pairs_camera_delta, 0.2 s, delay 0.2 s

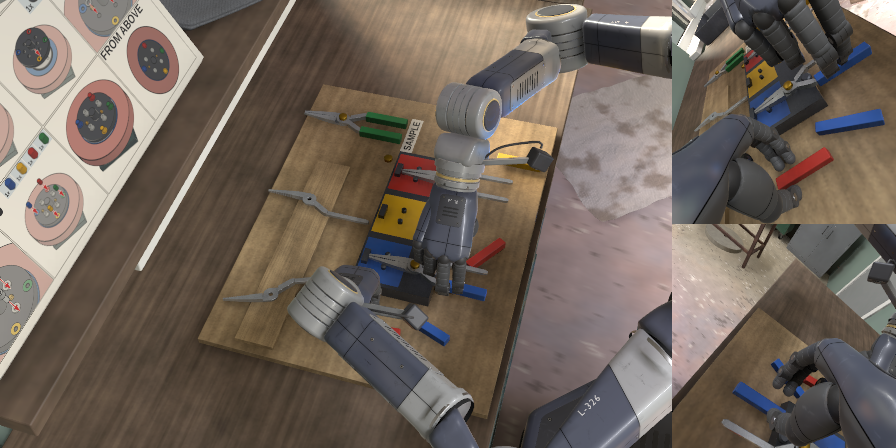R 166 72 1259, 6 64 77, -30 74 -60, 21, tips 15 29 124, 23 65 125, 6 64 125, -10 40 66, -22 39 59. L 37 141 1265, 5 64 77, -22 76 -62, 23, tips 15 -28 124, 24 -66 125, 6 -66 125, -10 -40 66, -21 -39 59. Base. Camera 1094, -5 -64 -77

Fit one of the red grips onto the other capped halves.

R: position x=+0 y=+0 z=+0 grip=+1 thumb thumb_x=+0 thumb_y=+0 thumb_z=+0 index index_x=+0 index_y=+0 index_z=+0 middle middle_x=+0 middle_y=+0 middle_z=+0 ring ring_x=+0 ring_y=+0 ring_z=+0 little little_x=+0 little_y=+0 little_z=-1 | L: position x=+0 y=+1 z=+0 grip=-9 thumb thumb_x=+0 thumb_y=-5 thumb_z=+0 index index_x=+0 index_y=+4 index_z=+0 middle middle_x=+0 middle_y=+5 middle_z=+0 ring ring_x=+0 ring_y=+0 ring_z=+0 little little_x=+0 little_y=+0 little_z=+0 | base forward=+0 left=+0 turn_left=+0.0
